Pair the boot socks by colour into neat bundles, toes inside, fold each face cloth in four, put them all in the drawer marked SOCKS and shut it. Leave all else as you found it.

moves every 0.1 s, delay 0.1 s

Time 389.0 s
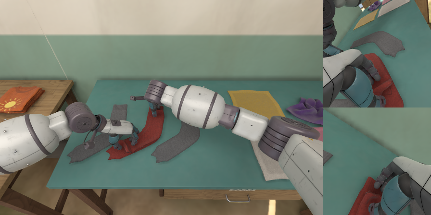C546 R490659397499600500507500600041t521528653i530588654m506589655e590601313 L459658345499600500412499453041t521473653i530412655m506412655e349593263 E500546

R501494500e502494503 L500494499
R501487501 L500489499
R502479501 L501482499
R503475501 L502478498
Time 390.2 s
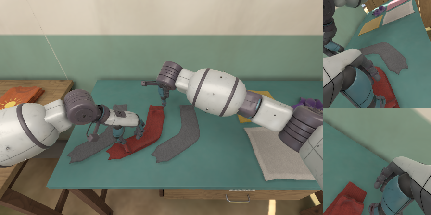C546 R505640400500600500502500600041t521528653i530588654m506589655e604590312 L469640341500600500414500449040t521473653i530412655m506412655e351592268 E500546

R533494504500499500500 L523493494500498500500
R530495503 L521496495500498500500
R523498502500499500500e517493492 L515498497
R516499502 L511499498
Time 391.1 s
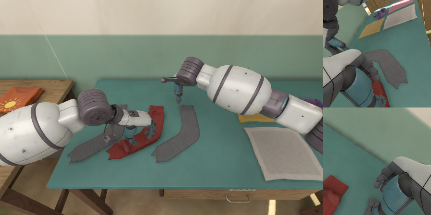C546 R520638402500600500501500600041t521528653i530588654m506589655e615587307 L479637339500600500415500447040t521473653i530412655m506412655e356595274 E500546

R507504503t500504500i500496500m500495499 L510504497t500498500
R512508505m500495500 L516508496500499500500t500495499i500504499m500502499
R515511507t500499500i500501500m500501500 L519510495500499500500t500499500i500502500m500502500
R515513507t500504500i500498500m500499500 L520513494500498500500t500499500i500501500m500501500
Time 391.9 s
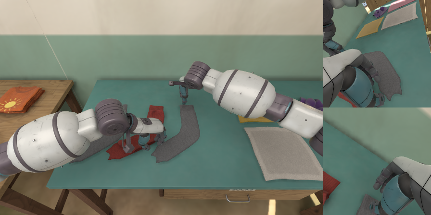C546 R529646406501600500500500600033t521532653i530584654m506584654e618589304 L492646336500600500418500443030t522466653i530417654m506416654e366606277 E500546

R509517504t500505500i500497500m500499500e503502497 L510517499501499500500t500501500i500499500m500501500
R507519503t501508499i500495499m500497500 L508518500i500499500
R506519503t500498501i500500501m500500501 L507520500
R504519502i500502501m500500501 L505519500
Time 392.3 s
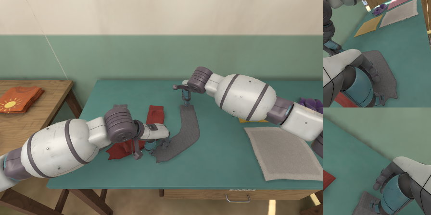C546 R532654408500600500501500600021t522539652i530579654m506582654e619591302 L496653335500600500418500442029t521466653i530417654m506417654e370611277 E500546

R504516502 L503516499
R503512501t500497500 L502512500
R501509500 L501508500
L501504500
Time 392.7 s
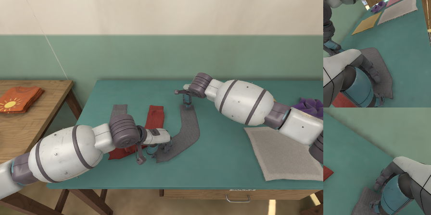C546 R534660408500600500500500600030t521533653i530583655m506583655e618593302 L497659335500600500418500442030t521467653i530417654m506417654e371613275 E500546

hold
hold
hold
hold
R500502500 L500501500
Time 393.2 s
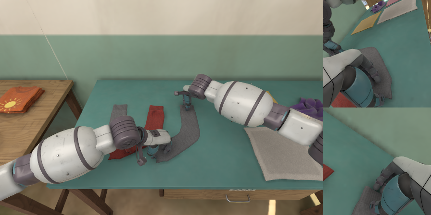C546 R534660408500600500501500600030t521533653i530583655m506583655e618594301 L497660335500600500418500442030t521467653i530417654m506417654e371613275 E500546

R500503500 L500502500
R500503500 L500503500
R500502501
R500503500 L500502500
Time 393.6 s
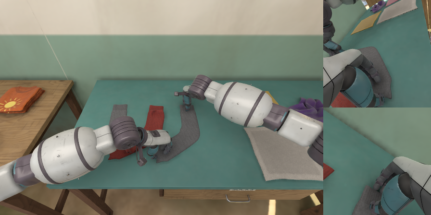C546 R534662408500600500501500600030t521533653i530583655m506583655e618594301 L497661335500600500418500442030t521467653i530417654m506417654e371614275 E500546

R500503500 L499503500
R501504500 L499503500
Li500499500
Li500499501
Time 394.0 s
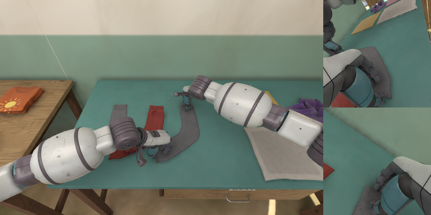C546 R534662408500600500501500600030t521533653i530583655m506583655e618594302 L497661335501600501418501442030t521467653i530417654m506417654e371614275 E500546

hold
R500503500 L500503501
hold
Rt500500501
Li500498500
hold
Li500497500
Rt501502500i500497500m500497500 Lt500499500i500501500m500501500
Rt500506500i500494500m500494500 L501503501t500496500i500504500m500504500
R501503499i500494500 L502503502
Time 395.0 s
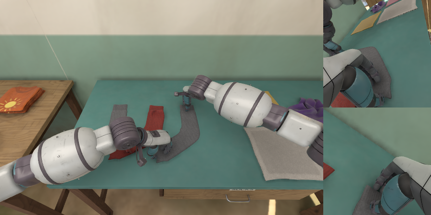C546 R534662408500600500501500600029t521534654i530582655m506582655e618594302 L497661336501600501418501442030t521467653i530418654m506417654e371614275 E500546

R501503498t500507500i500493500m500494500 L502503502t500496500i500504500m500504500
R501503497t501507500i500493500m500494500 L502503502t500496500i500504500m500504500
Rt500506499i500493499m500494499 L502503502i500504500m500504500
R500504498t500507499i500493499m500494499 L502503503t500496500i500504500m500504500
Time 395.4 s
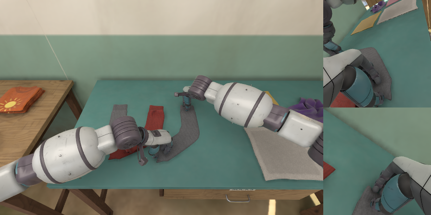C546 R534662407500600500501500600013t521540654i530573655m506574655e619594301 L499661336501600500418501442020t521463653i530423654m506423654e372614276 E500546

R500504498t500507500i500494500m500494500 L502503503t500496500i500504500m500504500
R500503497t500505500 L502503502t500496500i500504500m500504500
R500503497t500505500i500495500m500495500 L502503502t500495500i500504500m500504500
R500504497t500507499i500493499m500494499 L503503503t500495500i500504500m500504500
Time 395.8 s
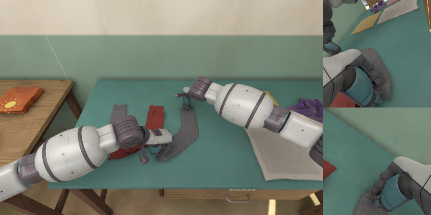C546 R534662406500600500500500600000t521547654i530567655m506568655e619595301 L499661337500600500418500442012t521460653i530428654m506428654e373615277 E500546

Rm500494500 L503503503t500494499i500504500m500504500
R501504497i500497499m500495500 L502503502t500493499i500504500m500504500
Rt501509497i499491497m500497498 L501502502i500504500m500504500
Rt502516495i499487495m500496497 L501502501t500496500i500504500m500504500
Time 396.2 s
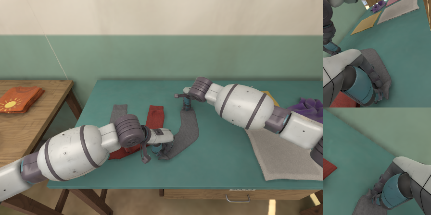C546 R534662405500600500501500600000t521547654i530565656m506563655e620595300 L500661338500600500418500442001t521454653i530433654m506433654e374615277 E500546

Rt503522493i499484494m501494497 Lt500497500i500504500m500504500
Lt500496500i500504500m500504500
L499503500t500496500i500504499m500504500
Rm500495497 Lt500495500i500503499
